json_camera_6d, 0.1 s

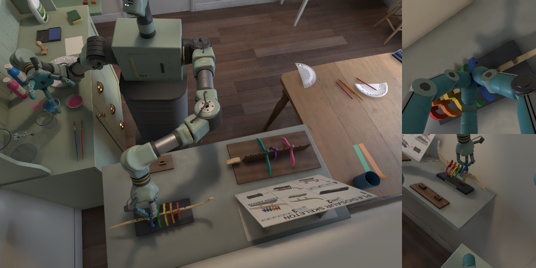R -573 -144 880, 69 69 -22, -72 67 -16, 142, tips 0 -82 147, 71 41 147, -71 41 147. L -182 289 809, 9 89 45, -98 17 -13, 3, tips 0 13 146, 3 -4 145, -8 -4 144. Base. Camera 1017, 5 -43 -90
{"right": {"position": [-0.573, -0.144, 0.880], "rotation": [-0.039, -0.265, -0.963, -0.723, 0.673, -0.156], "gripper": 0.142, "thumb": [0.000, -0.082, 0.147], "index": [0.071, 0.041, 0.147], "middle": [-0.071, 0.041, 0.147]}, "left": {"position": [-0.182, 0.289, 0.809], "rotation": [0.191, 0.429, -0.883, -0.977, 0.167, -0.130], "gripper": 0.003, "thumb": [0.000, 0.013, 0.146], "index": [0.003, -0.004, 0.145], "middle": [-0.008, -0.004, 0.144]}, "base": [0.000, 0.000, 0.000]}

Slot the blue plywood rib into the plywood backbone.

{"right": {"position": [-0.573, -0.144, 0.880], "rotation": [-0.038, -0.265, -0.963, -0.724, 0.672, -0.157], "gripper": 0.142, "thumb": [0.000, -0.082, 0.147], "index": [0.071, 0.041, 0.147], "middle": [-0.071, 0.041, 0.147]}, "left": {"position": [-0.183, 0.291, 0.816], "rotation": [0.190, 0.429, -0.883, -0.977, 0.167, -0.130], "gripper": 0.000, "thumb": [0.000, 0.004, 0.141], "index": [-0.006, 0.003, 0.138], "middle": [0.000, 0.000, 0.139]}, "base": [0.000, 0.000, 0.000]}
